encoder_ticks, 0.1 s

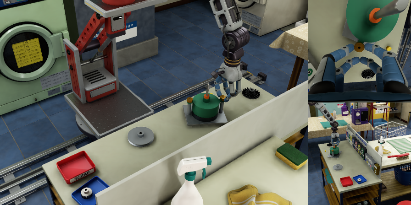R joints -10 68 79 0 33 -165, 815 112 98, 0 0 -100, -100 9 0, 23, tips 18 -20 146, 18 19 147, -18 7 143, -18 -7 143. Torso joints 565. Base. Camera 1536 -772 911, -64 46 -61, 58 81 0
1935,2826,2945,2052,2422,168,23,18,-20,146,18,19,147,-18,7,143,-18,-7,143,565,0,0,2048

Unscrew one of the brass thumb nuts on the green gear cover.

1939,2832,2928,2052,2432,432,28,18,-23,146,18,22,147,-18,10,143,-18,-10,143,565,0,0,2048
